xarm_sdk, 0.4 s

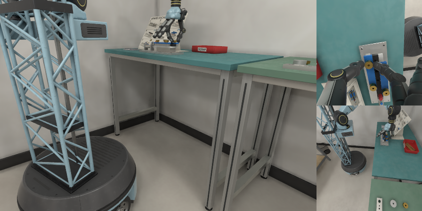R 590 -268 945, 0 -1 -100, -86 51 -1, 22, tips 0 -25 178, 30 126 155, 0 20 179, -30 126 156. Base. Camera -510 -825 951, 80 49 -35, 53 -85 1
arm.set_servo_cartesian([590.0, -268.1, 944.6, -179.7, -0.4, -120.9])
arm.set_gripper_position(125)
arm.move_thumb(0.0, -25.4, 177.6)
arm.move_index(30.3, 126.4, 155.4)
arm.move_middle(0.0, 20.2, 178.6)
arm.move_ring(-30.3, 125.9, 155.7)
base.move(0.0, 0.0, 0.0)

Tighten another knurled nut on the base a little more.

arm.set_servo_cartesian([589.3, -268.2, 948.5, -179.7, -0.4, -100.3])
arm.set_gripper_position(179)
arm.move_thumb(0.0, -29.4, 176.6)
arm.move_index(30.3, 126.0, 155.7)
arm.move_middle(0.0, 25.5, 178.7)
arm.move_ring(-30.3, 124.9, 156.7)
base.move(0.0, -0.1, 0.0)
